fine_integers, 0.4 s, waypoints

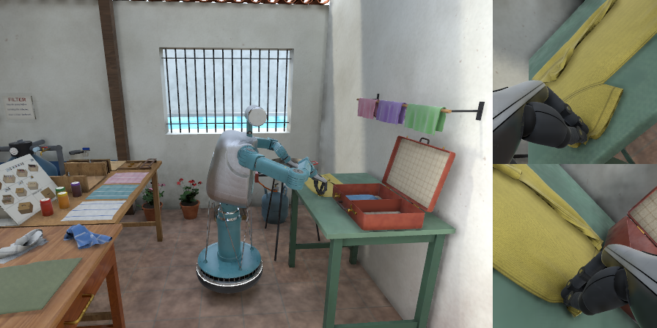R 570 -143 15, 0 0 -100, 100 4 0, 0, tips 14 44 124, 22 48 125, 4 48 124. L 473 152 15, 0 0 -100, -100 -4 0, 0, tips 14 -43 125, 21 -49 125, 5 -47 124. Base. Camera 44 -1812 682, 4 96 -27, 100 -4 0
57002,-14307,1516,21731,22655,54,0,1362,4417,12370,2184,4810,12485,447,4799,12397,47302,15208,1540,-22679,21699,-26,0,1417,-4338,12479,2147,-4854,12509,529,-4703,12423,0,0,0

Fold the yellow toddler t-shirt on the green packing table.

57775,-14215,2465,21880,22613,-26,0,1868,6924,11188,1861,3114,11684,487,4146,12026,49524,15280,4398,-22680,21714,-9,0,1854,-7168,11166,1862,-2967,11596,508,-3987,12039,15,0,0
